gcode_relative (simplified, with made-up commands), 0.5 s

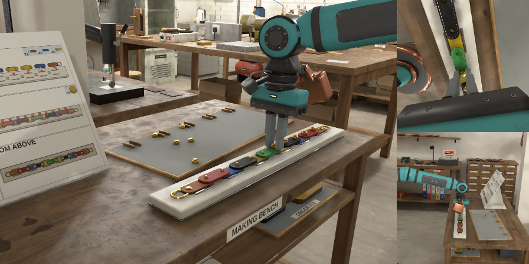R 683 -99 44, 0 0 -100, 95 -32 0, 13. Camera 512 704 333, 38 -87 -32, -91 -41 2

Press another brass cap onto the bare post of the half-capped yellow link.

G91 G1 X0.7 Y-0.7 Z6.5 A0.0 B-0.2 C0.0 S29.5
